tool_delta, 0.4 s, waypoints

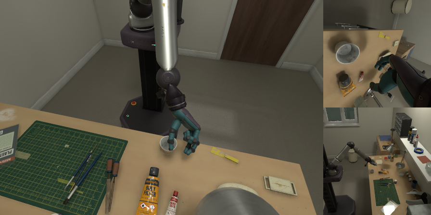R 67 508 283, -26 58 -78, 89 46 4, 47, tips 15 16 124, 23 78 125, 6 78 125, -10 40 66, -21 39 60. Camera 632, 1 73 68, 100 -1 0

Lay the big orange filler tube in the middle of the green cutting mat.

R535448545480520544500t500500500m500500500l500500500
